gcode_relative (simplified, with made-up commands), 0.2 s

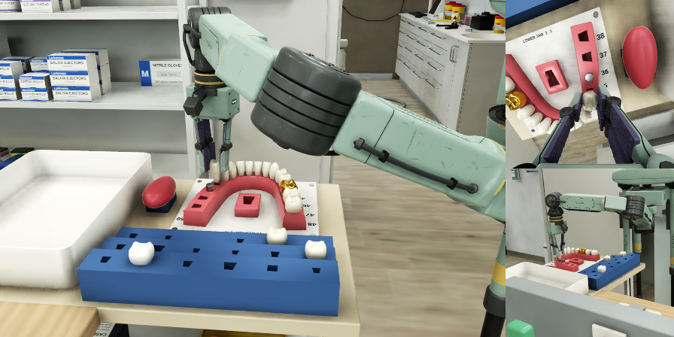R 627 -319 79, 0 0 -100, 84 -55 0, 22. Base. Camera 684 502 402, -14 -91 -38, -99 16 -1

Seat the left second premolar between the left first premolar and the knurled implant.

G91 G1 X0.2 Y-1.0 Z-12.0 A0.0 B0.0 C0.0 S15.8
